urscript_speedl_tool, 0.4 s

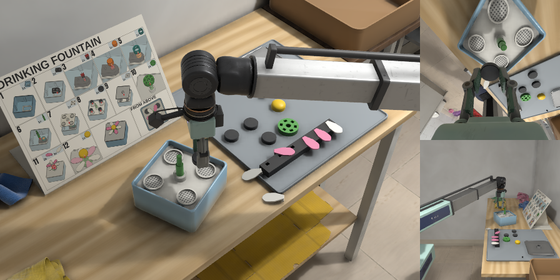R -17 936 850, 1 100 0, -20 0 98, 36. Base. Camera 1109, 0 72 69, 100 0 0

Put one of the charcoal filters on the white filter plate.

speedl(in_tool([0.053, -0.042, 0.129, -0.01, -0.01, -0.10]), a=5)
rq_move(167)
set_base([0.000, 0.000, 0.000])
